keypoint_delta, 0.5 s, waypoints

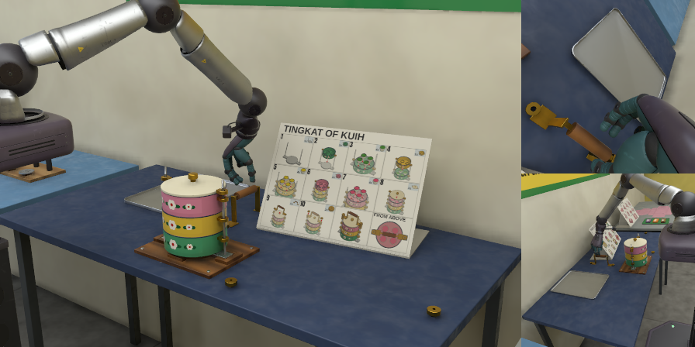R -51 544 1694, 33 94 1, -76 26 60, 37, tips 15 21 124, 24 73 126, 6 73 125, -10 40 66, -22 39 59. Base. Camera 659, 0 30 95, 100 1 0

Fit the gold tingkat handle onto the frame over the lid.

R502534499501500497495502503t500500500i500499500m500500500r500500499l500500500 B500500500
